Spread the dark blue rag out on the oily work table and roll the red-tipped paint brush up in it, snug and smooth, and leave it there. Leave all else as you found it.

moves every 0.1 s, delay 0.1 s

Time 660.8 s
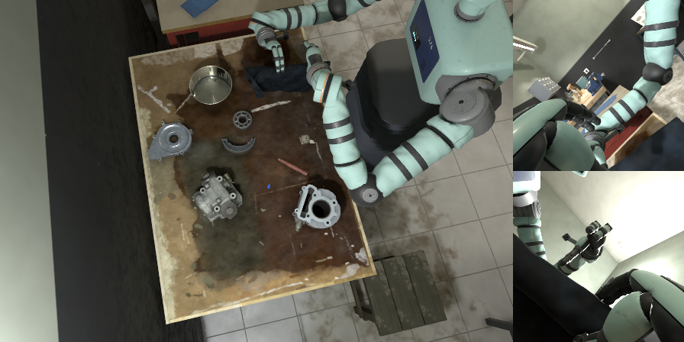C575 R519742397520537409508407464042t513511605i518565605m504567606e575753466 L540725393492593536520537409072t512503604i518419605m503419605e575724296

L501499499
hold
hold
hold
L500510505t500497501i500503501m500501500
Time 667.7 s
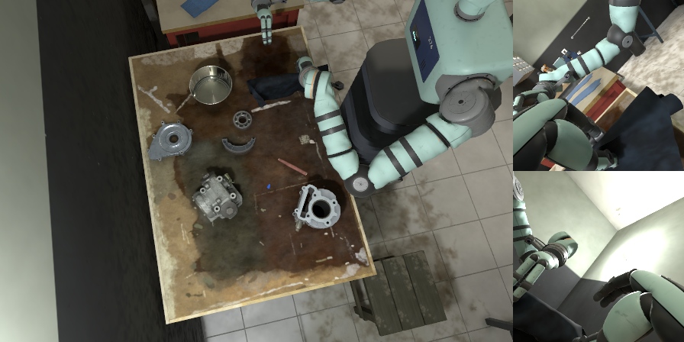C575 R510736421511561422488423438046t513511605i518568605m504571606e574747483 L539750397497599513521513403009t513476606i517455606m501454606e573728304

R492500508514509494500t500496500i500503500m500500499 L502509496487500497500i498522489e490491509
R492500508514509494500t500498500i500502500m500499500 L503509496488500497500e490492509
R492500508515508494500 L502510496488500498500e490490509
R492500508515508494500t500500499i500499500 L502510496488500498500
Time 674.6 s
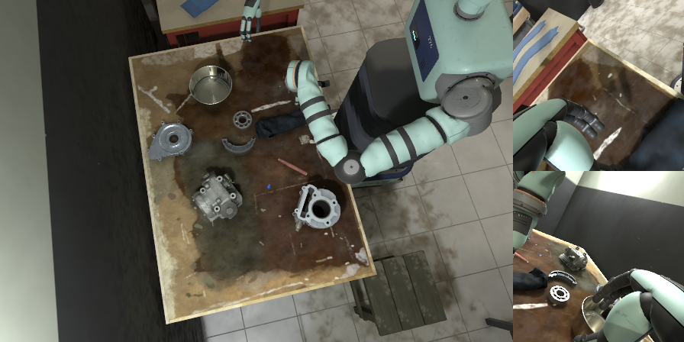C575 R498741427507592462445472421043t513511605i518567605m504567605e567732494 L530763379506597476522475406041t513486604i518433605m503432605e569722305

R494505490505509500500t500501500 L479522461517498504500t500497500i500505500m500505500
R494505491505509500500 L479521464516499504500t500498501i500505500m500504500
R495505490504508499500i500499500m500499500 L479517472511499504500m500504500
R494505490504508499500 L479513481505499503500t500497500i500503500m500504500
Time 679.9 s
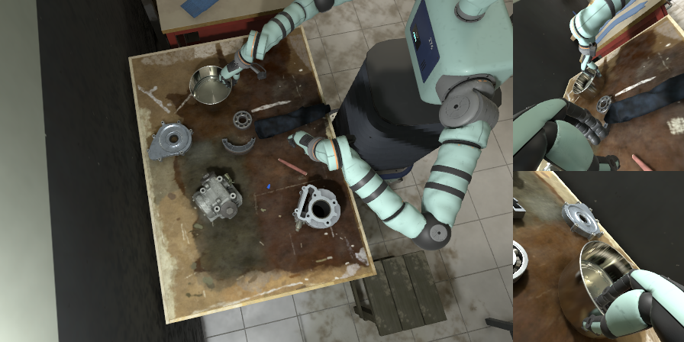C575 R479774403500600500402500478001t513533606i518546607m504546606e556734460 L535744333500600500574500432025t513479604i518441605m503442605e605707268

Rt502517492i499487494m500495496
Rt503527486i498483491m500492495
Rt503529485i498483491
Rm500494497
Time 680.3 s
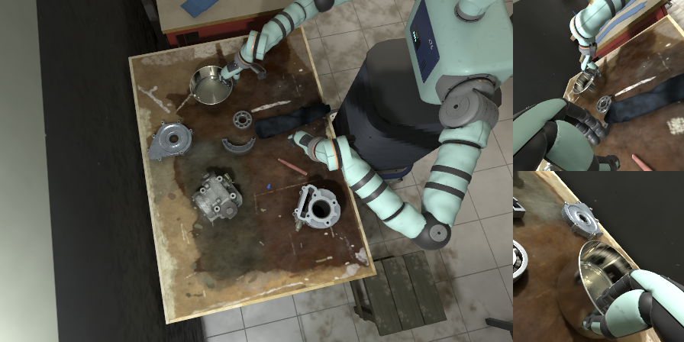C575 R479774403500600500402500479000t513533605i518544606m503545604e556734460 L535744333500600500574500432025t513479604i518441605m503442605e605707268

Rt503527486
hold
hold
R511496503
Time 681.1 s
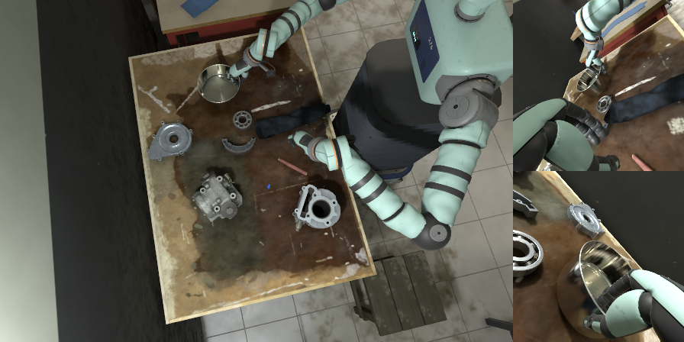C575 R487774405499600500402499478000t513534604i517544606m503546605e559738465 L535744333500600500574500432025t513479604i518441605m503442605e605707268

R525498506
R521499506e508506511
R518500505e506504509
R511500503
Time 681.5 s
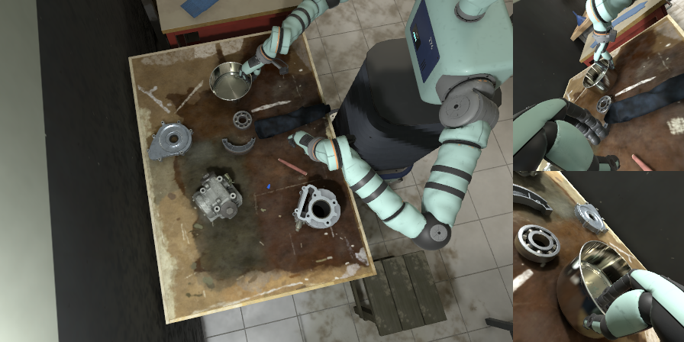C575 R498774408499600500402499478000t513534604i517544606m503546605e565743472 L535744333500600500574500432025t513479604i518441605m503442605e605707268

hold
hold
R501498501
Rt502520491i499486493m501494497
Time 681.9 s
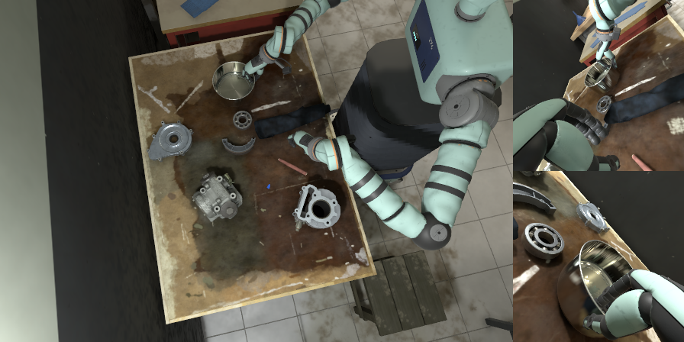C575 R499774408500600500402500478000t513534604i517544606m503546605e566743472 L535744333500600500574500432025t513479604i518441605m503442605e605707268

Rt500507498i500495498m500498499
Rt500499500i500501500m500501500
Rt500499500
Rt500499500i499502500m500502500
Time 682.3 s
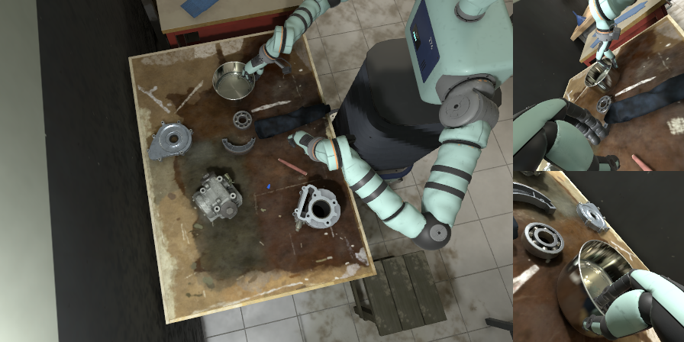C575 R499774408500600500402500478002t513532605i518546606m503547605e566743472 L535744333500600500574500432025t513479604i518441605m503442605e605707268

Rt500499500i500502500m500502500
Rt500497500i500504500m500504500
R501499501t500497499m500502500
Ri500503500
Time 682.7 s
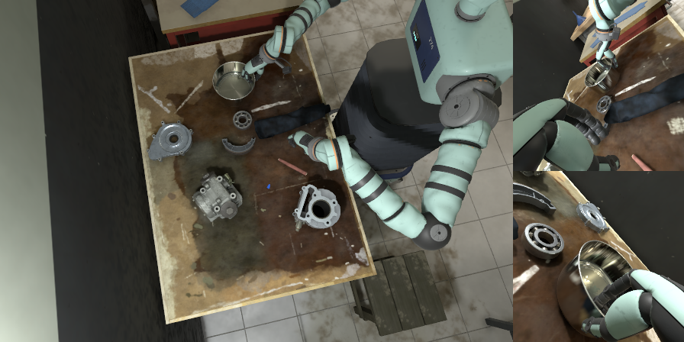C575 R499774408500600500402500478008t513529605i517550606m503550605e566743472 L535744333500600500574500432025t513479604i518441605m503442605e605707268

hold
Rt500497500i500502499m500502500
Rt500495500i500505499m500505500
hold
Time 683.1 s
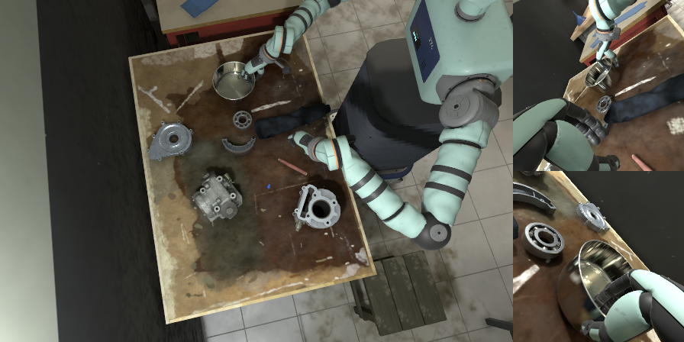C575 R499774408500600500402500478012t512527604i517551605m503551605e566743472 L535744333500600500574500432025t513479604i518441605m503442605e605707268

Rt500497500
Rt500497500i500503500m500503500
Rt500494500i500505500m500506500
hold
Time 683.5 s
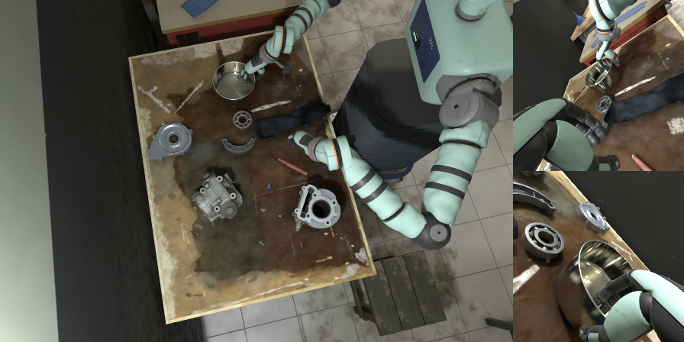C575 R499774408500600500402500478023t512522604i517558605m503557605e566743472 L535744333500600500574500432025t513479604i518441605m503442605e605707268

hold
R501495500t500497500i500503500m500502500
R501478500t500497500m500502500
R502460502t500497500i500503500m500503500
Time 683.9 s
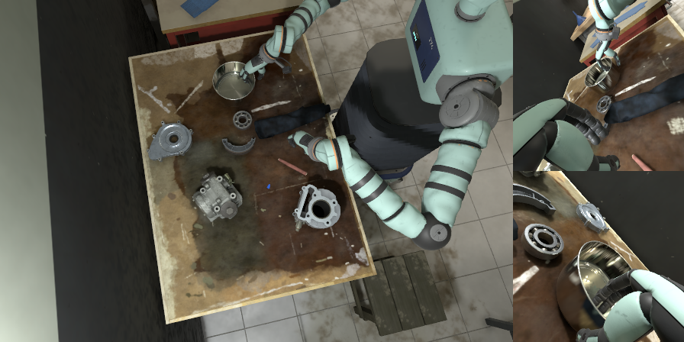C575 R499771408500600500402500478032t512517604i518562605m503562605e565742472 L535744333500600500574500432025t513479604i518441605m503442605e605707268

R507456508501497500500t500497500
R513460514501494500500t501497500i500503500m500503500
R519466523500491500500
R525471530500489499500t500498500i500502500m500502500
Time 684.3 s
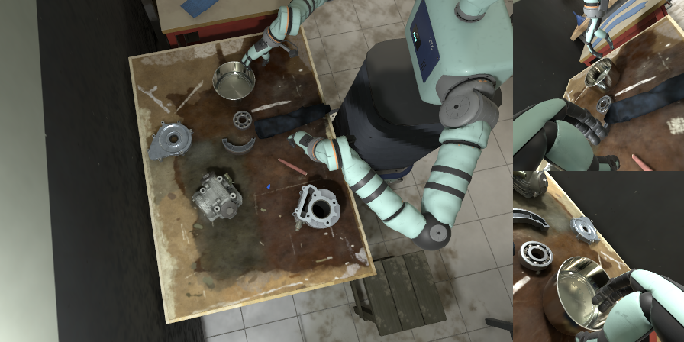C575 R504754413499600500404499471038t513514604i518565605m503565605e564738479 L535744333500600501574500432025t513479604i518441605m503442605e605707268

R528474533500488499500
R528474533500487499500t500498500i500502500m500502500
R528474533501487499500
R529474533501487499500t500498500i500502500m500502500
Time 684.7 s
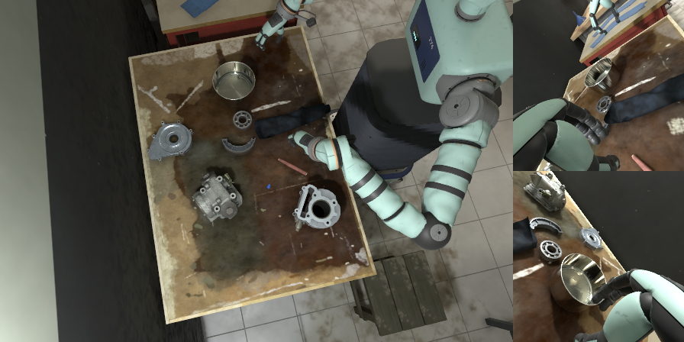C575 R514744425499600500411499455041t513512604i518566605m503567605e568735491 L535744333500600500574500432025t513479604i518441605m503442605e605707268

R529474533500487499500
R526476530500488499500
R517485519500492499500
hold
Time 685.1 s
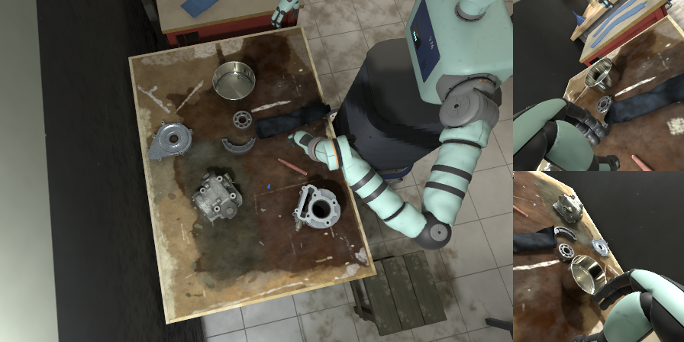C575 R526734438499600500420499440044t513511604i518568605m503568605e576728507 L535744333500600500574500432025t513479604i518441605m503442605e605707268

hold
hold
hold
hold
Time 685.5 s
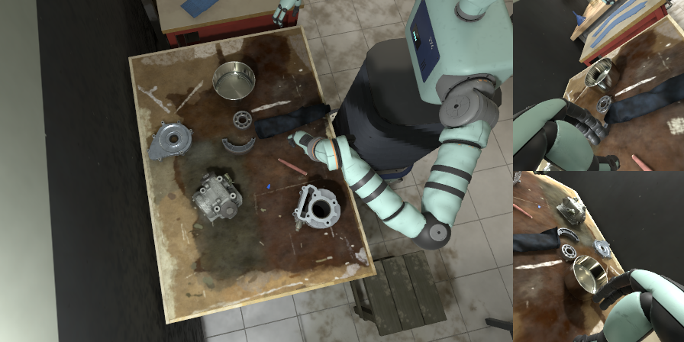C575 R526734439500600500421500439044t513511604i518568605m503568605e577727508 L535744333500600500574500432025t513479604i518441605m503442605e605707268

hold
R501499501
hold
hold
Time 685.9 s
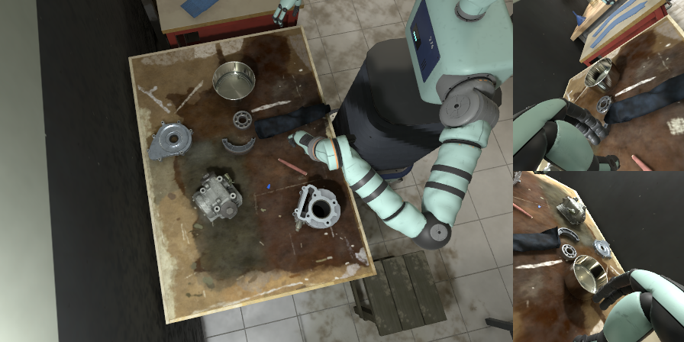C575 R526734439500600500421500439044t513511604i518568605m503568605e577727508 L535744333500600500574500432025t513479604i518441605m503442605e605707268

hold
hold
hold
hold
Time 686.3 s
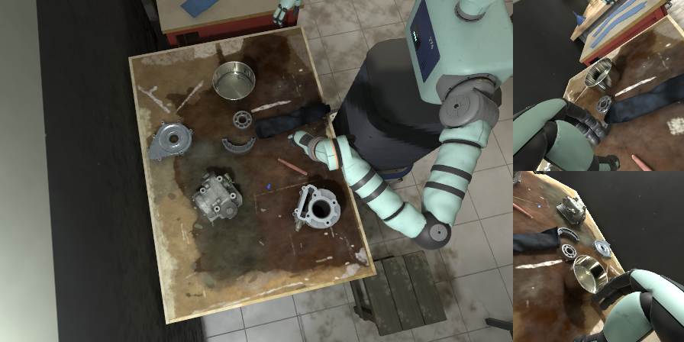C575 R526734439500600500421500439044t513511604i518568605m503568605e577727508 L535744333500600500574500432025t513479604i518441605m503442605e605707268

done
